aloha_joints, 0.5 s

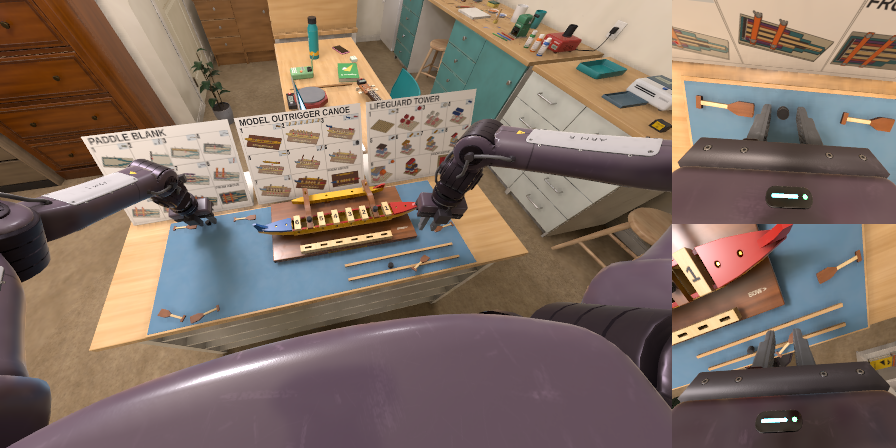R joints 108 69 -127 109 -69 0 -36, 416 -350 127, 0 0 -100, -27 -96 0, 24. L joints 83 33 -121 52 -47 10 -61, 642 338 29, 21 0 -98, 2 -100 0, 34. Torso joints 785. Base. Camera 125 -15 683, 53 -11 -84, -20 -98 0
[1.457, 0.579, -2.118, 0.914, -0.818, 0.177, -1.069, 0.31, 1.891, 1.207, -2.211, 1.907, -1.211, -0.002, -0.632, 0.22, 0.785, 0.000, 0.000, 0.000]

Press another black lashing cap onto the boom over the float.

[1.457, 0.579, -2.118, 0.914, -0.818, 0.177, -1.069, 0.00, 1.891, 1.207, -2.211, 1.907, -1.210, -0.002, -0.632, 0.22, 0.785, 0.000, 0.000, 0.000]
